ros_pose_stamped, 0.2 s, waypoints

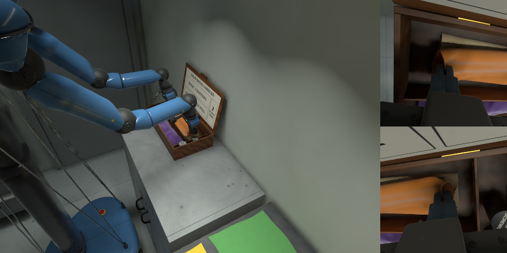R 658 -100 57, 19 15 -97, -2 -99 -16, 3. L 656 117 58, 17 -17 -97, -8 -98 16, 3. Base. Camera 174 -903 880, 38 66 -65, 86 -50 0
right_pose: {position: {x: 0.6577, y: -0.0999, z: 0.0567}, orientation: {x: -0.992, y: 0.015, z: -0.093, w: 0.079}}
right_gripper: {position: 0.0028}
left_pose: {position: {x: 0.6560, y: 0.1165, z: 0.0576}, orientation: {x: 0.992, y: -0.031, z: 0.087, w: 0.082}}
left_gripper: {position: 0.0028}
base: {forward: 0.0000, left: 0.0000, turn_left: 0.000}

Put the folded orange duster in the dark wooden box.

right_pose: {position: {x: 0.6592, y: -0.1004, z: 0.0469}, orientation: {x: -0.992, y: 0.016, z: -0.094, w: 0.078}}
right_gripper: {position: 0.0000}
left_pose: {position: {x: 0.6568, y: 0.1180, z: 0.0482}, orientation: {x: 0.992, y: -0.031, z: 0.088, w: 0.081}}
left_gripper: {position: 0.0042}
base: {forward: 0.0000, left: 0.0007, turn_left: 0.000}
